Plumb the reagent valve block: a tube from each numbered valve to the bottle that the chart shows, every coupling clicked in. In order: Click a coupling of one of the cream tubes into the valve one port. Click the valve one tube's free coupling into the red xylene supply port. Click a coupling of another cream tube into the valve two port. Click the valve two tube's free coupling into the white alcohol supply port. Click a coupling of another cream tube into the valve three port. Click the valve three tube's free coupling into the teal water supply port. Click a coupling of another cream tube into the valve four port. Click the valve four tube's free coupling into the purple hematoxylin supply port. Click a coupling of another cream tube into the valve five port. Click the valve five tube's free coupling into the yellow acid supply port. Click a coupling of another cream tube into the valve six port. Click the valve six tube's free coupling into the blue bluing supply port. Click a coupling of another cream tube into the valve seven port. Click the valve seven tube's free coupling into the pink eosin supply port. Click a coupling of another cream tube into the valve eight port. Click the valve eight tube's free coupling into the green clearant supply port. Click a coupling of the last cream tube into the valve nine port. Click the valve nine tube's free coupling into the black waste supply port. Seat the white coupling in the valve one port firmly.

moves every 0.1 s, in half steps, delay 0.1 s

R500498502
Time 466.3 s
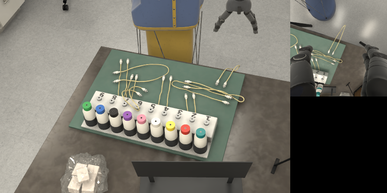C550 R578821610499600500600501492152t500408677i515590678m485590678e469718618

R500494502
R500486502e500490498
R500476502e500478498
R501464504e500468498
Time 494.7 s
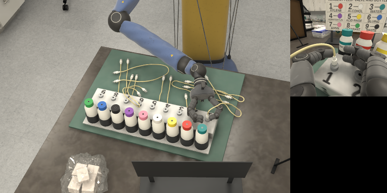C550 R537862508507516402400502493022t500477658i515522660m485522660e437835656

hold
hold
hold
hold
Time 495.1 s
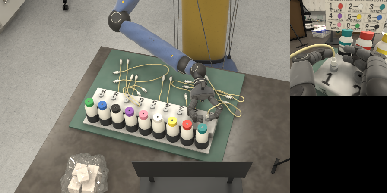C550 R537862508507516402400502493022t500477658i515522660m485522660e437835656

hold
hold
hold
hold
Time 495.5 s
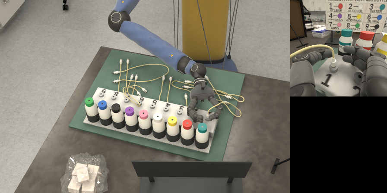C550 R537862508507516402400502493022t500477658i515522660m485522660e437835656

hold
hold
hold
hold
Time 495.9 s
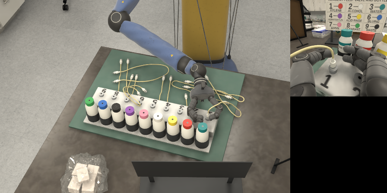C550 R537862508507516402400502493022t500477658i515522660m485522660e437835656

hold
hold
R501496513
R501494523e490498507
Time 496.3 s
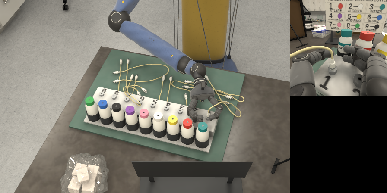C550 R537862508507516402400502493022t500477658i515522660m485522660e437835656

R500492535e484498509
R500490541t500496500i500504500m500504500e481502512
R500492546t500496500e480504515
R499490548t500497499i500504500e480502515
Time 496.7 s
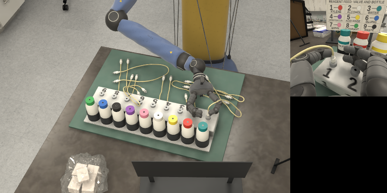C550 R537861516507516402400502494028t500473660i515523660m485524660e433835658

R499488544t500490499i500510500m500510500e482500514
R501486537t500487506i500518513m500518513e485500511
R501488528t500480517i500522518m500522518e489500509
R501492523t500478516i500526515m500526515e492502506
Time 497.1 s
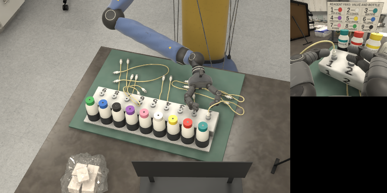C550 R536859525507516402400502493054t500462663i515538668m485538668e429834661

R502494514t500475509i500526506m500526506e495502504
Rt500478503i500520501m500520501e499502503
R502494506t500486500i500512500
R503496512t500493500m500505500
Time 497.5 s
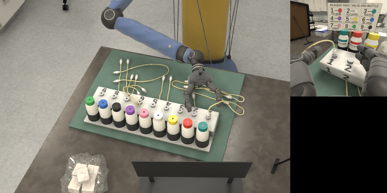C550 R536858527507516402400502493116t500431677i515569678m485569678e427834662

R502494519
R501492523
R501490528e490498507
R499490533e486496508
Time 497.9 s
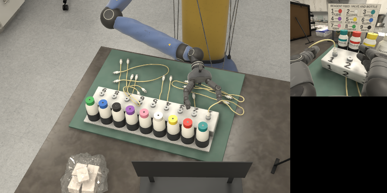C550 R536857532507516402400502493120t500428677i515570678m485571678e426835664

R500488539e485498511
R500486546e484500513
R501484552e484502513
R498482555e481502517
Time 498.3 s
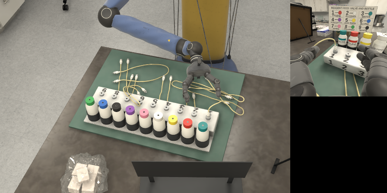C550 R535854542507516402400502493120t500428677i515570678m485571678e422834666

R498482555e485502515
R501480556e488500512
R501482552e490502511
R500484546e492506512
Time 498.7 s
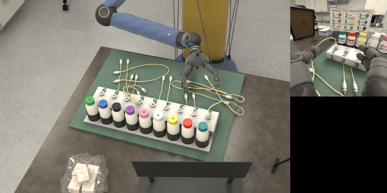C550 R534851552507517402400502493120t500428677i515570678m485571678e419834669

R501488537e495506509
R500492526e496504506
R501496513e498502505
R502496506e499500503
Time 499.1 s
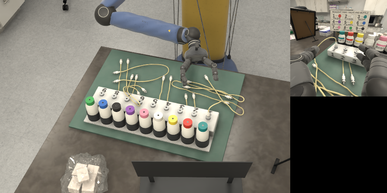C550 R534849559507516402400502493120t500428677i515570678m485571678e418835671

hold
R503498503
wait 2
R506498513501496513500t500510500i500492500m500492500
R505500522504492524500t500513500i500488500m500488500
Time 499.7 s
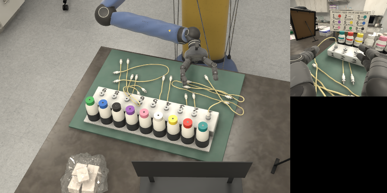C550 R534849560507517402400501493119t500428677i515570678m485570678e418835671

R506500524507486536500i500488500m500488500e463456501
R504498520508480549500t500506500i500488500m500488500e452436499
R504498518510476557500i500488500m500488500e443426505
R504496518509472561500t500504500i500488498m500488498e441422510
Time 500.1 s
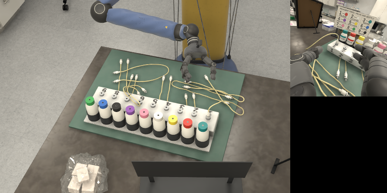C550 R534850563511523403405475483094t500441677i515557678m485557678e412827670

R504496518510468563500t500506500i500488492m500488492e444420511
R504498518508466564500t500508500i500488486m500488487e450426511
R504498518508464564500t500509498i500488485m500488485e461432506
R503500516507460567500t500511491i500489490m500489490e471426498
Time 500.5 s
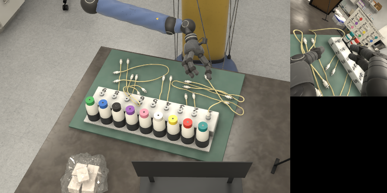C550 R535850567518534408432436463071t500447677i515540670m485540671e403811670

R501500517506456569500t500512486i500490495m500490495e477418488
R501498517505454572500t500512484i500491498m500491498e490418478
R503500516503452573500t500510489e501420471
R505500515503448573500t500508495e508418468
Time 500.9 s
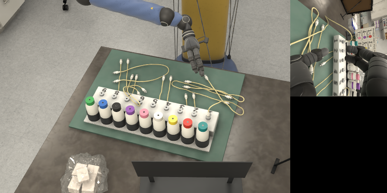C550 R535851570524547415487415449043t500462663i515527660m485527660e399796667

R505498515503448573500t500506499m500498500e515418463
R502498514501446572500t500505500i500499500e518418466
R503498516500444570500t500505500e517424469
R505498515499442568500t500504500e521426469
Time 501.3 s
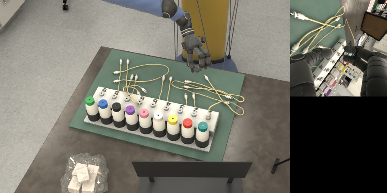C550 R535852574527560425551425459030t500471658i515524660m485524660e402779660

R506498515500442565500t500505499i500498499m500498499
R506500515500440565500t500500501i500500501m500499500
R507500517499438564500t500500501m500501500
R506498515500436561500i500501501m500501501e535440470
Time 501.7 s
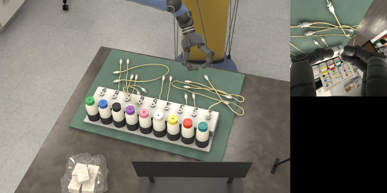C550 R535852577526572435592462494024t500476658i515523659m485523660e407765654

R506500515500436559500m500501500e539438470
R508500514501434556500e542442471
R508500514502432554500e543450473
R508500514501430552500e543454475
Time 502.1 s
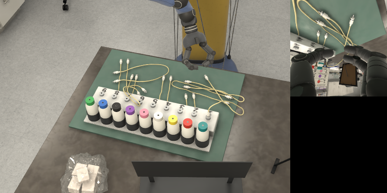C550 R536853581521583447587509549026t500475659i515524660m485524660e418749646

R508502514503430551500e541452478
R508502514506428548500e544458476
R510502513507426545500e545460478
R510502513508424543500e546462480
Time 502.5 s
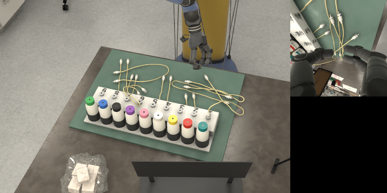C550 R537854583515589457548531582026t500475659i515524660m485524660e425741642

R510504513509422540500e548464481
R507504512510422537500
R509504511510422533500
R508504509513420529500
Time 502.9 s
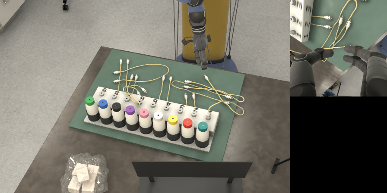C550 R538856586508595470483531594026t500475659i515524660m485524660e436732638

R508504509514418527500e544472485
R508506509514418522500e542476486
R510506509514416518500e538482488
R508506509513414516500e539480490
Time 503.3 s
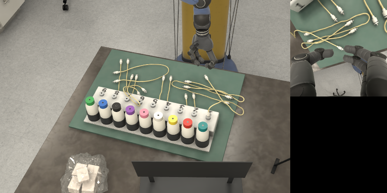C550 R540858588503599485421511560026t500475659i515524660m485524660e448725634

R508506509512414512500e537484490
R508508509512416508500e531490491
R508510508511422504500e529490492
R508514508508432503500
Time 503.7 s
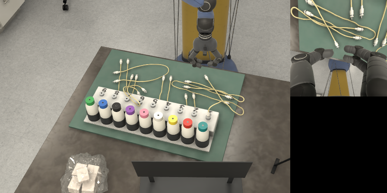C550 R541860590500600495400501508026t500475659i515524660m485524660e453722633

R509516507504446500500
R508522508502462499500
R505520507500478500500
R502510506500490500500
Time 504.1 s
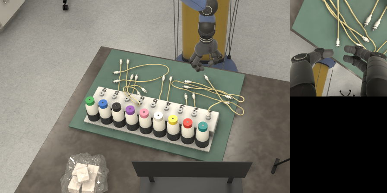C550 R542864591501600500406500466026t500475659i515524660m485524660e458721632

hold
hold
R507510491498502501500
R511524480498504501500
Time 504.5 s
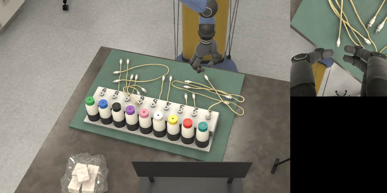C550 R542866592501600500408501462026t500475659i515524660m485524660e458721631

R512534477501506502500
R511538480501506502500
R509540490498504501500
R503534497
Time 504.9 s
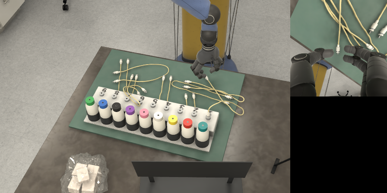C550 R544873587500600501406500465026t500475659i515524660m485524660e463728628

R502530499
R503526501
R503522503500502500500
R503518503t500505500i500495500m500496500
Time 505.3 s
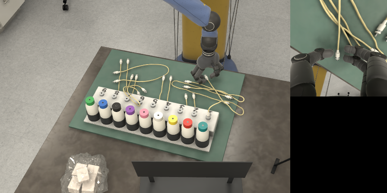C550 R544881586500600500406500466026t500475659i515524660m485524660e464733626

R501512502m500495500
R501506502t500505500i500494500
R502504504t500503500i500495500m500495500
R503504503t500503500i500495500m500495500
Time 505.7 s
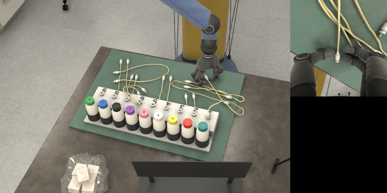C550 R544884586500600500406500467018t500479659i515520660m485520660e464735626

Ri500495500
Rt500503500i500495500m500495500
Rt500504500i500495500m500495500
Rt500504500i500495500
